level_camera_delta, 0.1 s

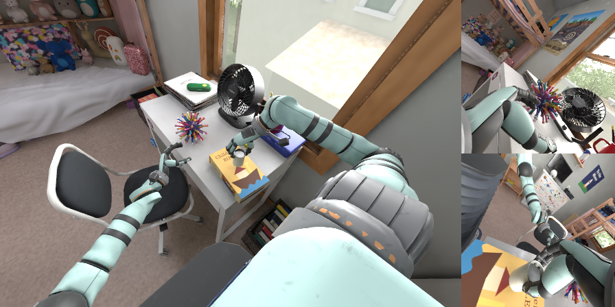R 76 451 350, 0 100 1, -98 0 -19, 33, tips 12 15 104, 18 61 105, 3 61 105. L -128 504 387, 82 -6 56, 56 -5 -83, 65, tips 8 -1 104, 18 -78 105, 3 -79 105. Camera 1337, 8 79 61, 100 -10 0

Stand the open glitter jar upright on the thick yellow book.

R508520499500502499485t503522494i499486496m500492498 L500500500500500500500t500501500i501501500m500500500
